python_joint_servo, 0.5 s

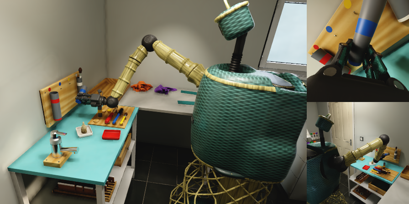R joints 120 30 19 105 -12 68 33, 936 -303 177, 100 -5 -1, -3 -49 -87, 37. Torso joints 624. Base. Camera 380 900 731, 3 -91 -40, -100 -7 7
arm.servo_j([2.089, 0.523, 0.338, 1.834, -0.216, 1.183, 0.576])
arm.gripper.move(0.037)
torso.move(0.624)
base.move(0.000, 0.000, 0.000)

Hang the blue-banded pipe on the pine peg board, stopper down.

arm.servo_j([2.120, 0.147, 0.094, 1.758, -0.017, 1.202, -0.013])
arm.gripper.move(0.000)
